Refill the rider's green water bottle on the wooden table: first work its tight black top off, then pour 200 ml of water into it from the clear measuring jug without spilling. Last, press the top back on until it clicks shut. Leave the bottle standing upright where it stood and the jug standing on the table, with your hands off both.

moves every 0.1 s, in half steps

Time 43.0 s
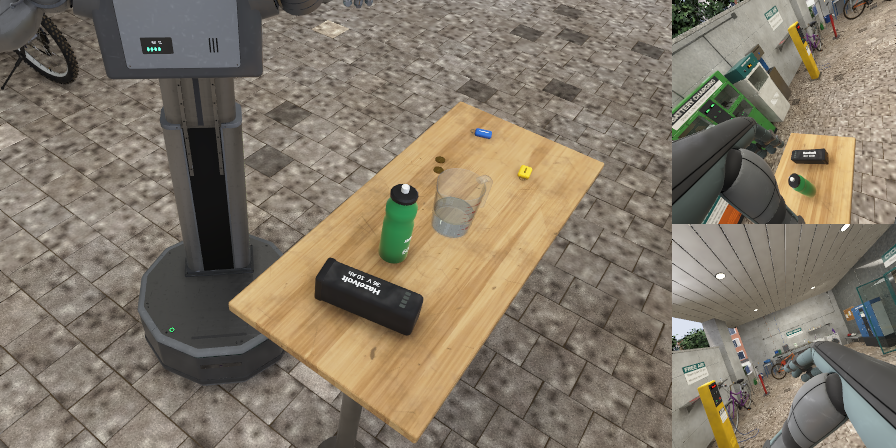C545 R330630414523538410416460462114t518487647i525624648m505625649r485625645l467623622e282681492 L512615531500600500485500599114t518513647i525376648m505376649r485375645l467377622e574583609

R499498502 L501500504
R506502501500498500500 L501504496500502500500t500497501i500504501m500504500r500504500l500503501
R516508498502492500500 L505512485502504500500t500495501i500505501m500505500r500505500l500503502
R539522491504484501500 L512528464506508499500i500505500m500505500r500505500l500504502
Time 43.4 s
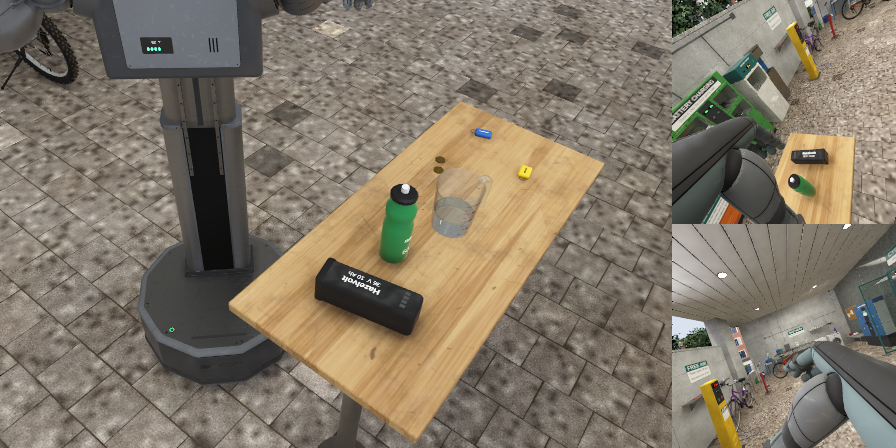C545 R332631414525538411417461460114t518487647i525624648m505625649r485625645l467623622e282681491 L512616529500600501487499599111t518509648i525381650m505380649r485379645l467380624e574583607

R562536483506474501500 L520546444508512498500t500495500i500504500m500505500r500505500l500505503
R583548478508466500500 L528564426510516498500t500495500i500504500m500505500r500505500l500501500
R597554475510460500500 L533580416510518498500t500493501i500503501m500502500l500501501
R593552478510462500500 L531582425508518498500t500481502i500510501m500505500l500501501e545554411
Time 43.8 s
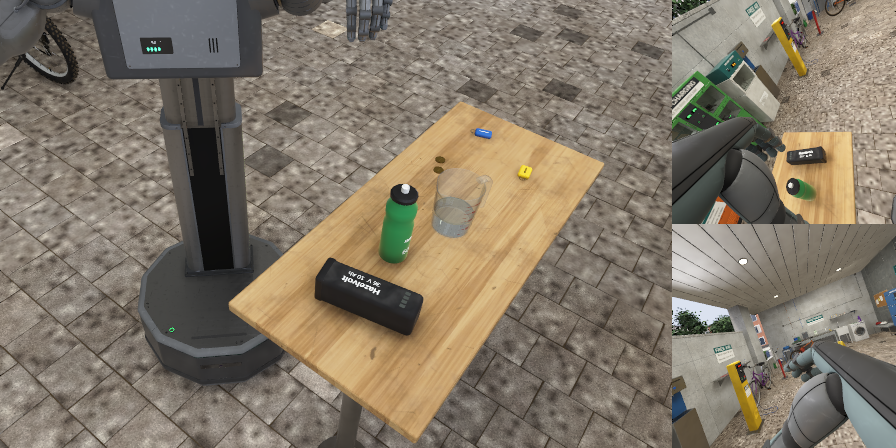C545 R346639410541543420427463442114t518487647i525624648m505625649r485625645l467623622e289690490 L517627517501600508496492600099t518502649i525385650m505384649r485384645l467384626e580587595

R579542485508468500500 L525570443504514499500t500498500i500501500m500501500e546568415
R562534491506472499500 L519558458502512500500t500491500i500504500m500504500e534560436
R554530493506476499500 L517552467501510498500t500510498i500495499m500499500e513526478
R552532492506476499500 L517552469501510498500e496492507
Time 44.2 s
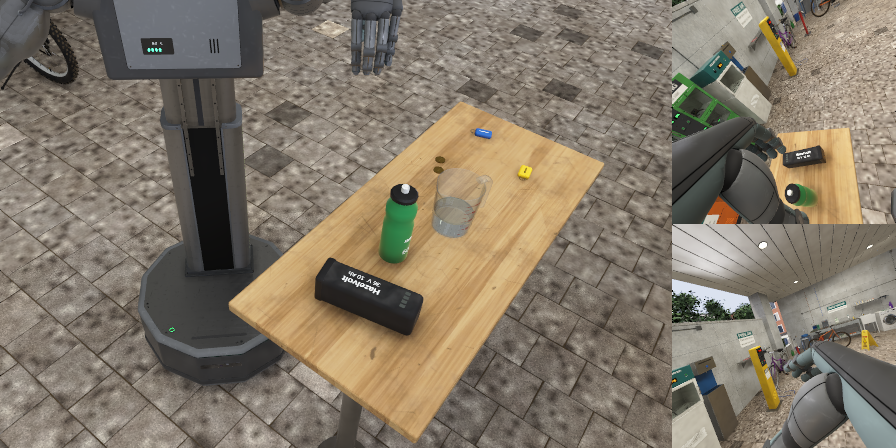C545 R359646408554546430438466430114t518487647i525624648m505625649r485625645l467623622e296697490 L521638508502599510503490599092t518497649i525388650m505387649r485384645l467386627e586596584

R555534489506476499500 L519556469500512498500e499498502
R557536489506474499500 L523558466500512500500e497494503
R562538485506474499500 L526564463500512500500e496494501
R568540484506472499500 L530570464498512500500e500502498
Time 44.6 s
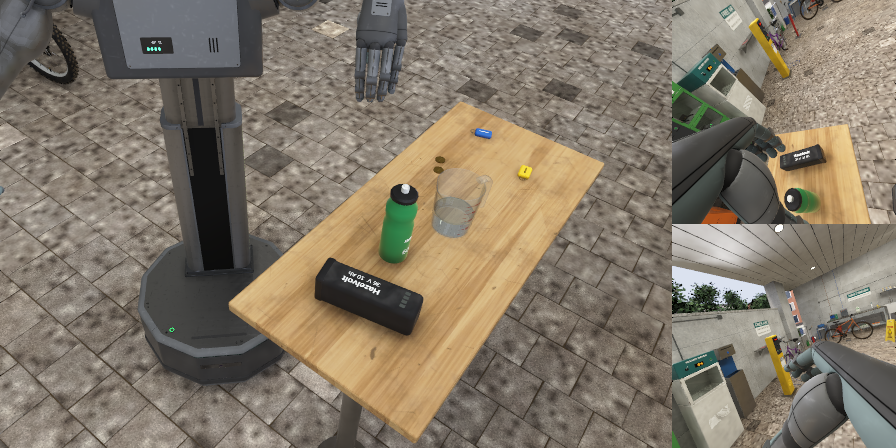C545 R369653406564548440449469420114t518487647i525624648m505625649r485625645l467623622e303702490 L524648502503599512511488599099t518503648i525385649m505386649r485384645l467386627e585594585

R572542485506470499500 L531574466498512500500e501504496
R577546486506468499500 L533580467496514501500e503508493
R584550482508464498500 L542588469496516501500e509526494
R592556480508460498500 L546598470496516501500e524560490
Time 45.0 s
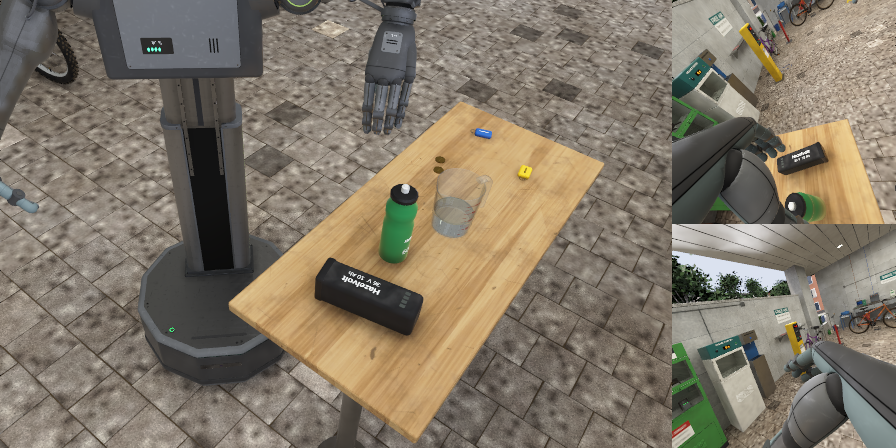C545 R384661403575550456466473410114t518487647i525624648m505625649r485625645l467623622e313709490 L531663496503599511519489598100t518503648i525385649m505386649r485384645l467386627e585596584

R600560478510458498500 L553606471495516503500e536602496
R606564479510458498500 L556612474493516504500e540628503
R608566480510456498500 L559614480490516502500
R606568481507456496500 L558614486488516503500
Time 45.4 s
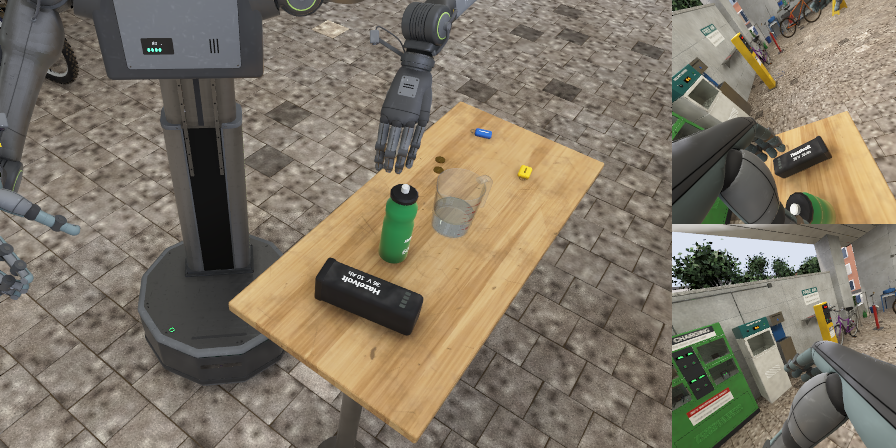C545 R403673400584551480490478403114t518487647i525624648m505625649r485625645l467623622e327714488 L540682490501600507529493595100t518503648i525385649m505386649r485384645l467386627e591614584

R605568483507456496500 L553608491488516503500
R605568483507458496500 L546596495490514500500
R607570483509458496500 L535572500492510500500
R597562485507462496500 L523548501494506499500
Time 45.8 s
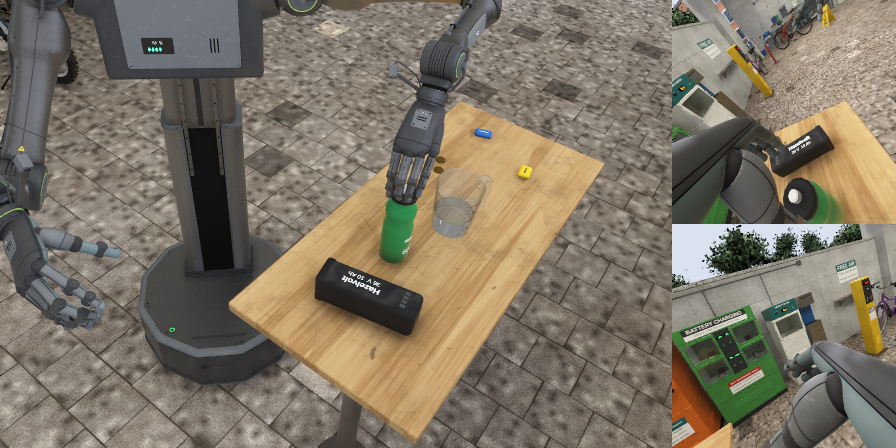C545 R422685398587549504514483402114t518487647i525624648m505625649r485625645l467623622e342715485 L548698488500600501536499593100t518503648i525385649m505386649r485384645l467386627e593633588

R564540491505474497500 L513522501
R528518497 L503508503
hold
hold
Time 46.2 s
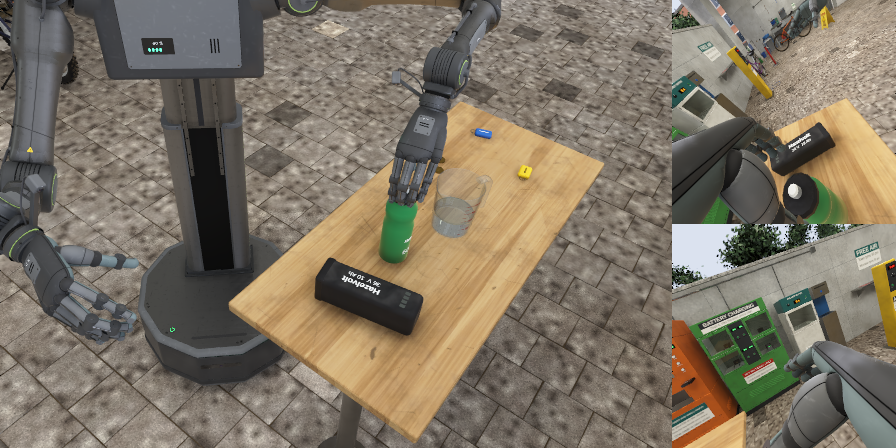C545 R428689397587548513522485404114t518487647i525624648m505625649r485625645l467623622e348714483 L549701488500600500537500593100t518503648i525385649m505386649r485384645l467386627e593636590

hold
hold
hold
L499496502
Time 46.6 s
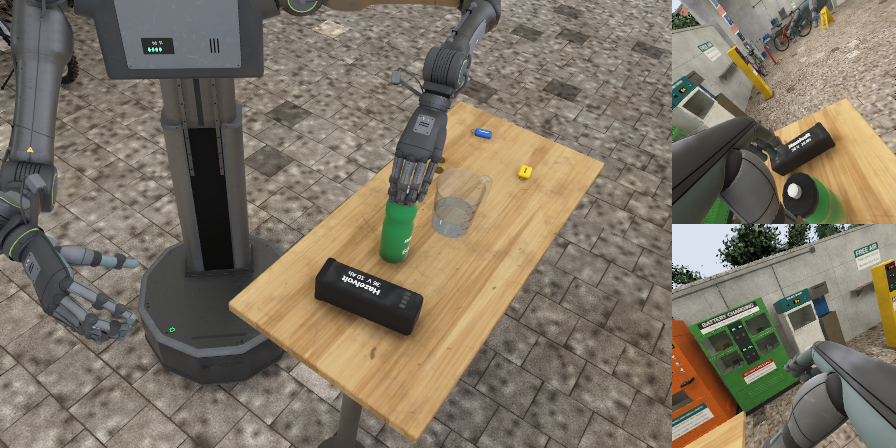C545 R428689397587548512522485404114t518487647i525624648m505625649r485625645l467623622e349714483 L549701488500600500537500593100t518503648i525385649m505386649r485384645l467386627e593636590

R494496501 L497494505
hold
hold
hold
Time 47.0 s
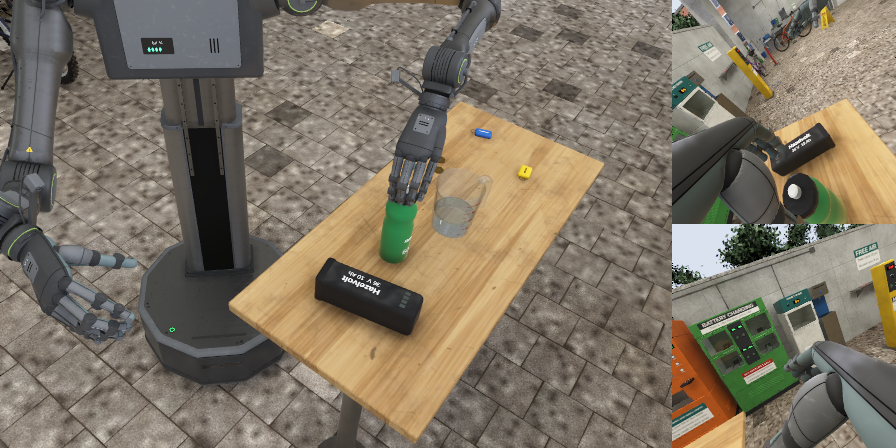C545 R428688397587548512522485404114t518487647i525624648m505625649r485625645l467623622e348714483 L549700488500600500537500593100t518503648i525385649m505386649r485384645l467386627e593635590

L499496504
hold
Lt500498500i500501500m500501500r500501500l500501501
L502506508t500494500i500504500m500504500r500504500l500504502
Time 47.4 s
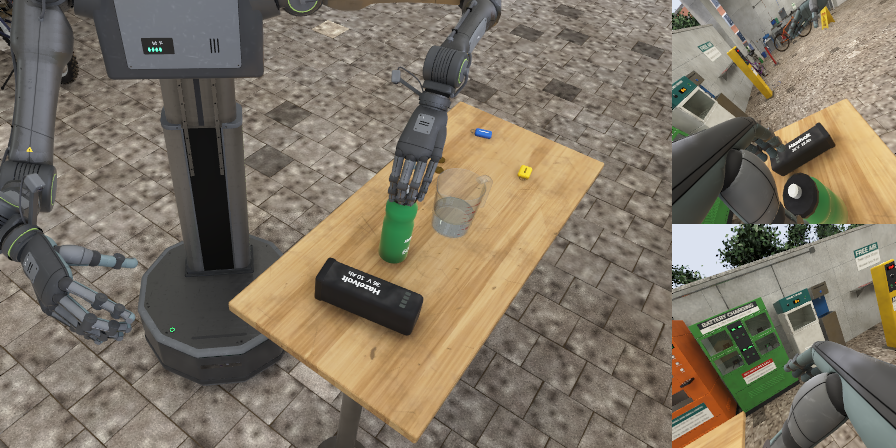C545 R428688397587548512522485404114t518487647i525624648m505625649r485625645l467623622e348714483 L549700489500600500537500593098t518502648i525386649m505386649r485385645l467387627e593634590

L507520511t500493500i500505500m500505500r500508500
L510536514t500494500i500505500m500505500r500505500l500502501
L509548512t500496500i500505500m500505500r500505500l500503501
L504548509i500505500m500505500r500504500
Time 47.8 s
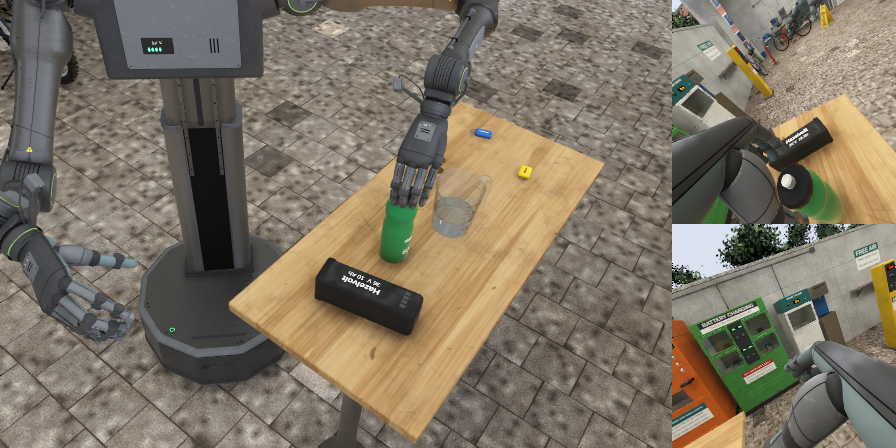C545 R428688397587548512522485404114t518487647i525624648m505625649r485625645l467623622e348714483 L551707490500600500537500593084t518495648i525393649m505393649r485392645l467391629e592640592

L501542506t500493500i500503500m500501500
L499526504t500499500m500501500r500501500
Lm500501500
hold
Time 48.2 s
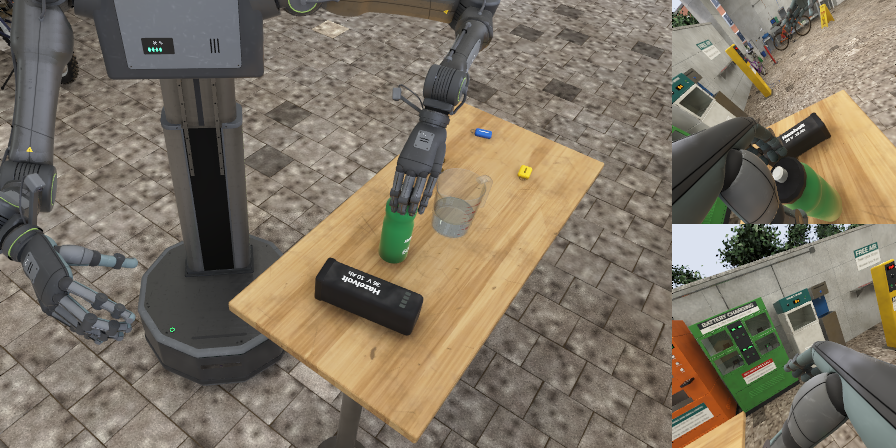C545 R428688397587548512522485404114t518487647i525624648m505625649r485625645l467623622e348714483 L551712490500600500537500593080t518492648i525395649m505394649r485394645l467392629e591649593

hold
hold
Lt500498500r500501500l500502501
Lt500495500i500504500m500504500r500504500l500506501
Lt500494500i500505500m500505500r500505500
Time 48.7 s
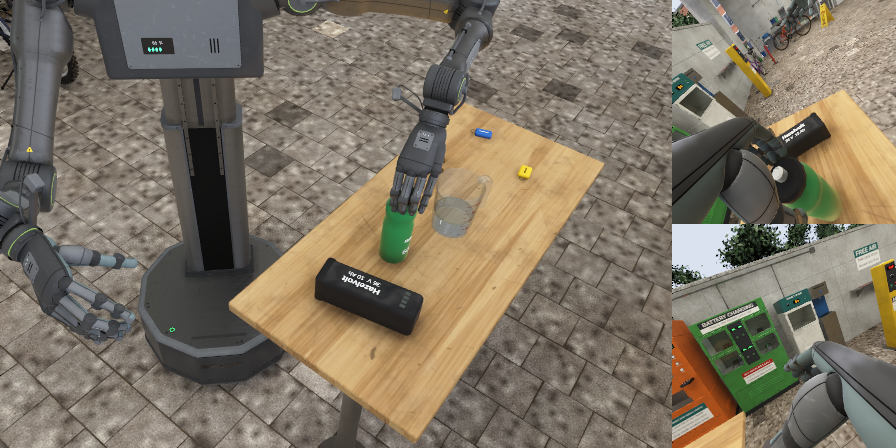C545 R428688397587548512522485404114t518487647i525624648m505625649r485625645l467623622e348714483 L551712490500600500537500593075t518490648i525397649m505397649r485397645l467397630e591650593

Lt500494500i500505500m500505500r500505500
Lt500495500i500505500m500505500r500505500l500503499
Lt500495500i500505500m500505500r500505500l500504500
Li500505500m500505500r500505500l500504500
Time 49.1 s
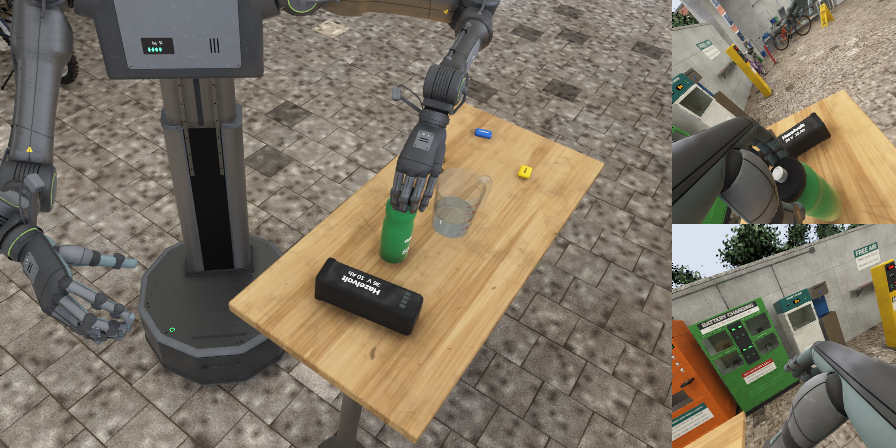C545 R428688397587548512522485404114t518487647i525624648m505625649r485625645l467623622e348714483 L551712490500600500537500593064t518484648i525403649m505403649r485402645l467401630e591650593

Lt499496500i500505500m500505500r500505500l500505500
Lt499497500i500505500m500505500r500505500
Lt500496500i500501500m500505500r500505500l500504500
Lt500501500i500499500m500505500r500505500l500505500
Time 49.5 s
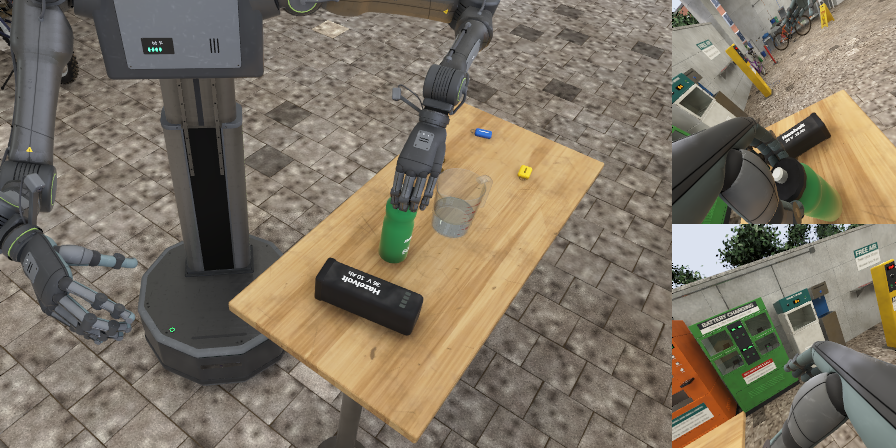C545 R428688397587548512522485404114t518487647i525624648m505625649r485625645l467623622e348714483 L551712490500600500537500593057t518482648i525406649m505408649r485409645l467407630e591649593

Lt501488499i500506499m500503499r500504500l500504500
Lt502469494i500517498m500507498
Lt504453486i500525495m500511497
Lt504453484i499526494m500514496
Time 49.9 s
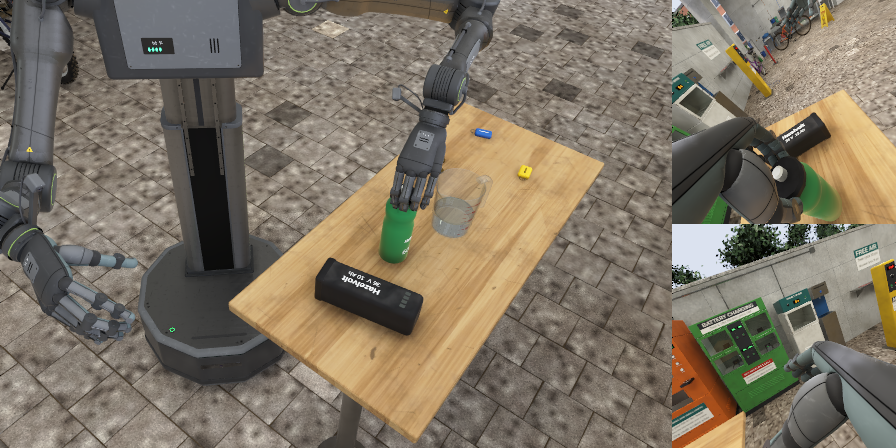C545 R428688397587548512522485404114t518487647i525624648m505625649r485625645l467623622e348714483 L551712490500600500537500593053t518478648i526406649m505407649r485412645l467410630e591649593

Lt504453484i499530493m500517496r500502500l500501500
Lr500503500l500503500
Lm501518495
hold
hold
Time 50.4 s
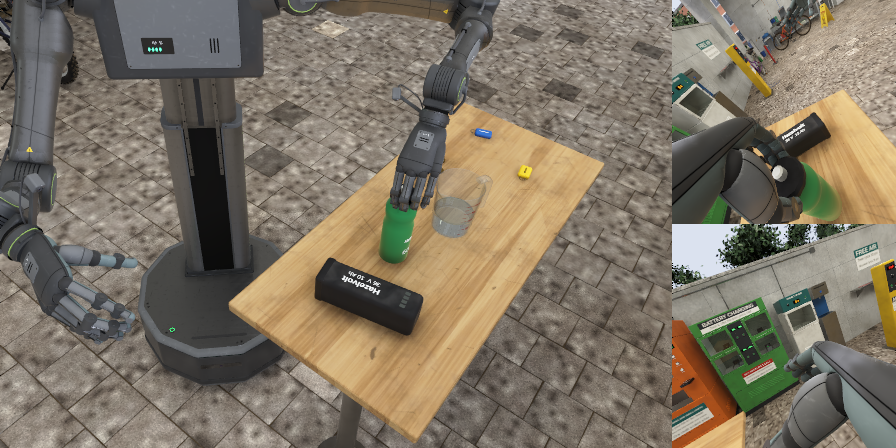C545 R428688397587548512522485404114t518487647i525624648m505625649r485625645l467623622e348714483 L551712490500600500537500593053t518478648i525406649m505408649r485415645l467413630e591649593

Rt500502501i500498501m500498500r500498500l500498501 L497490503
Rt500506501i500494501m500494500r500494500l500496502 L498480499498500500500
Rt500509501i500494501m500491500r500491500l500494503 L496460491494498499500
Ri500495500m500495500r500495500l500494503 L494442477489498496500
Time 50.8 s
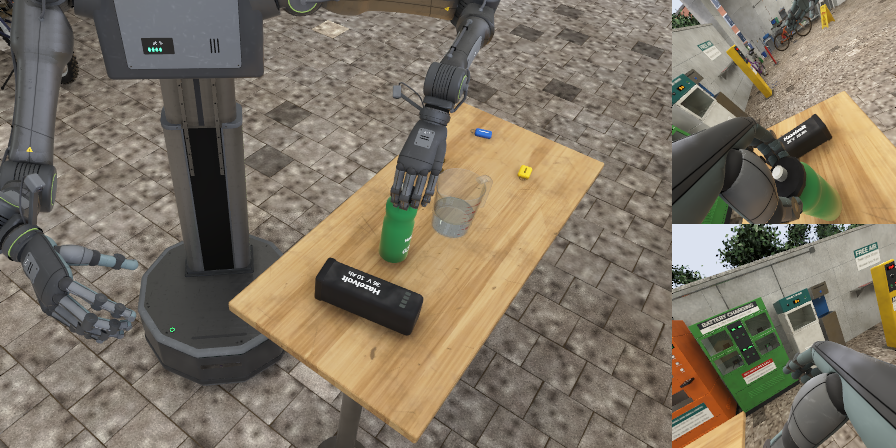C545 R428688397587548512522485404107t518493648i525618650m505619649r485619645l467619624e348714483 L551709490500600499537501593053t518478648i526406649m505408649r485415645l467413630e592646593

R497498503t500504500i500496500m500495500r500495500 L490426457482496492500
Rt500502500i500496500l500501500 L486418440475492490500
Rt500507501m500497500l501500500 L480412427466490487500
Rt500501500i500501500l500502499 L474410424462490486500
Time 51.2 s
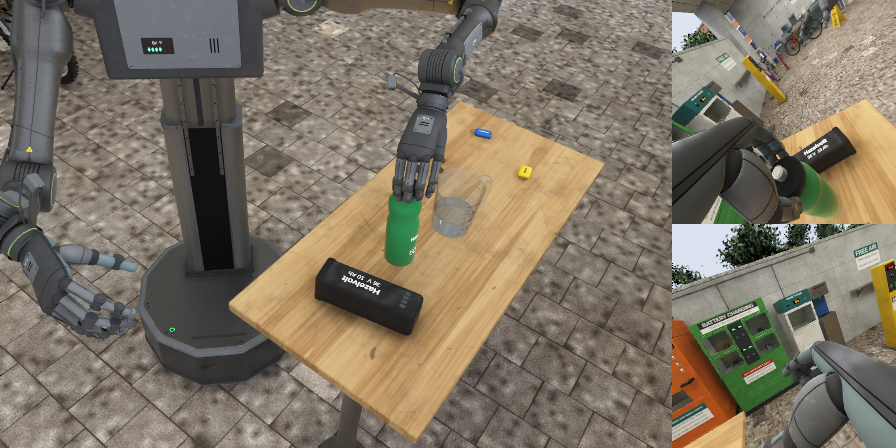C545 R428688397587548512522485404097t518499648i525613650m505614649r485615645l467617626e348714483 L550696480506599486533511594053t518478648i526406649m505408649r485415645l467413630e593642588

Rt500499500i500500499l500499501 L462412425460492487500
L450418428459492491500
Ri500499500 L440432430460492497500
L432448432461492501500
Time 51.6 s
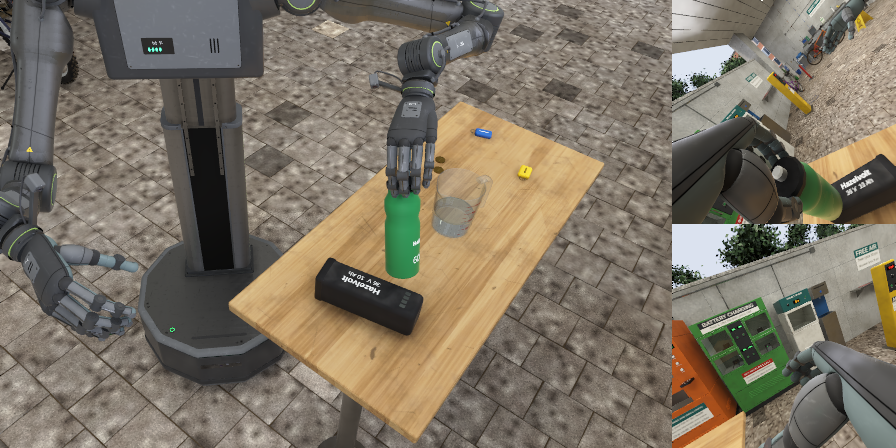C545 R428688397587548512522485404098t518498648i525613649m505614649r485614645l467615626e348714483 L543682465512593464530531590053t518478648i526406649m505408649r485415645l467413630e591657578

L433472436468490505500
L439492441475488508500
L446506445480486511500
L448516445485484514500
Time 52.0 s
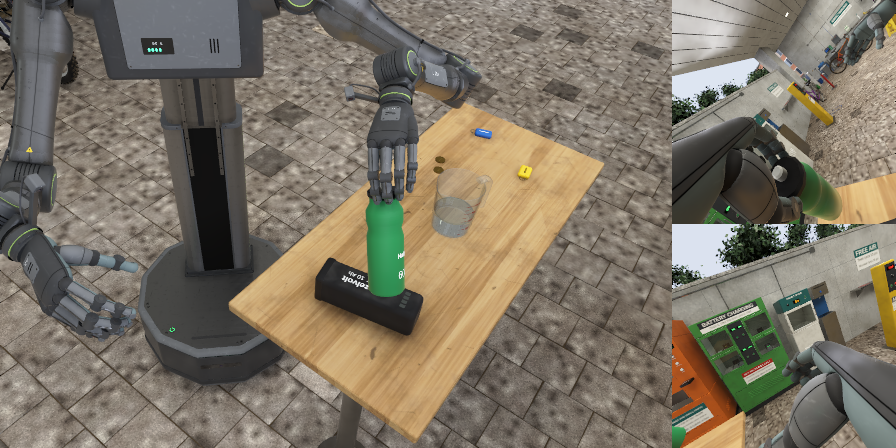C545 R428688397587548512522485404098t518498648i525613649m505614649r485614645l467615626e348714483 L534679455511587452523545586053t518478648i526406649m505408649r485415645l467413630e580686561

L449522442492484516500
L446526439494484520500
L440528430499482523500
R499500502 L433530426502482526500
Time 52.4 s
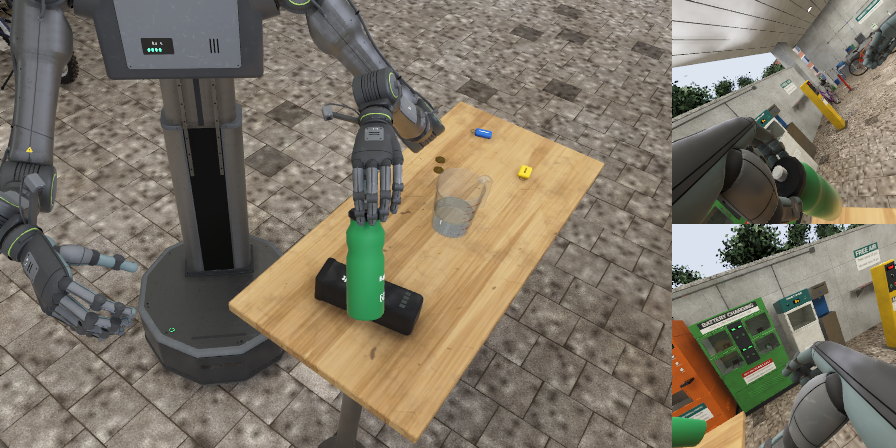C545 R428688397587548512522485404098t518498648i525613649m505614649r485614645l467615626e348714483 L524684443506585448508551585053t518478648i526406649m505408649r485415645l467413630e560708545

R508504500500496500500 L421530420505482530500
R522514499501490498500 L413532420508484533500
R549530497503480497500 L405532422510484535500
R573546495505470497500 L402532425512484534500
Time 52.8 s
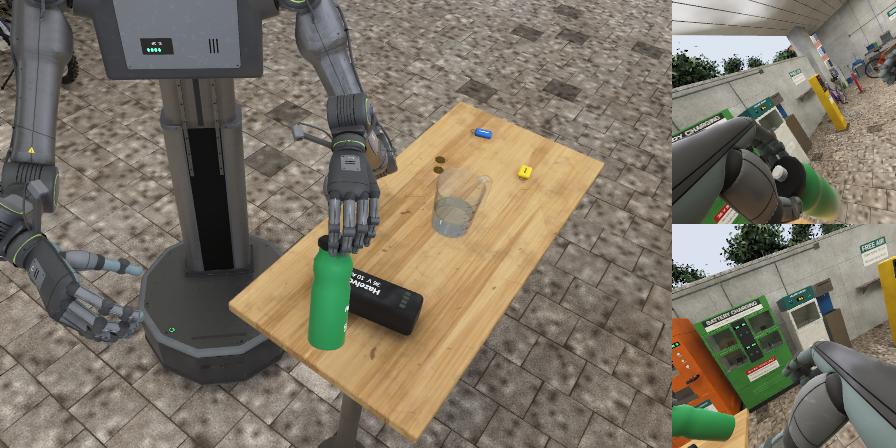C545 R431691397586548517527485405098t518498648i525613649m505614649r485614645l467615626e351713482 L510690429494588452489547588053t518478648i526406649m505408649r485415645l467413630e532720528

R591556495505464497500 L397528432514486532500
R600562495505462495500 L399526440515486529500
R598560499505464495500 L402522449514486525500
R593556502505466497500 L408518458516488523500
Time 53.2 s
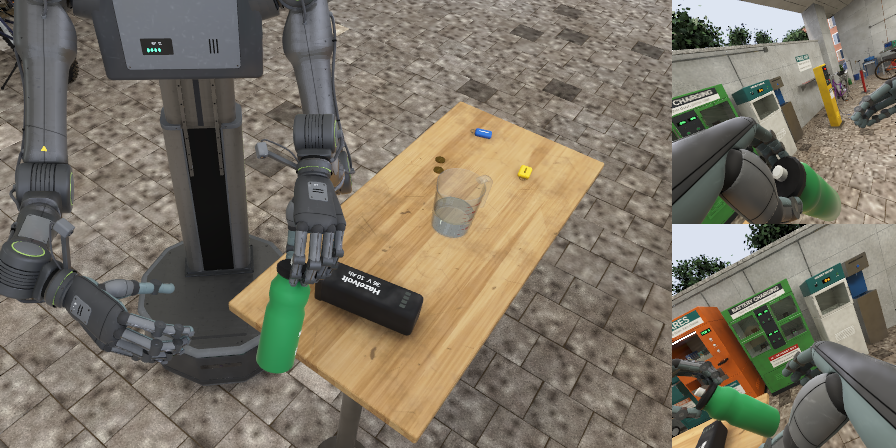C545 R447701396582544537547487413098t518498648i525613649m505614649r485614645l467615626e363707476 L492696417482590460474535590053t518478648i526406649m505408649r485415645l467413630e507723516

R586550508503470497500 L418514466513490520500
R584548517503474497500 L437508476511492514500
R585548527504480499500 L457504485507494511500
R583546540502486500500 L478502493
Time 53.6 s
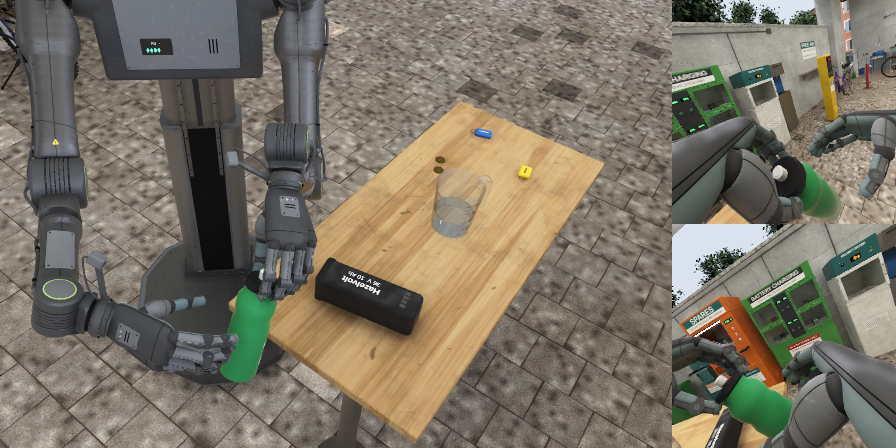C545 R462710398575541552561488421098t518498648i525613649m505614649r485614645l467615626e375697470 L480698412475591465466525591053t518478648i526406649m505408649r485415645l467413630e492721511

R582544550
R575540556
R566536554 L499496504
R556528546
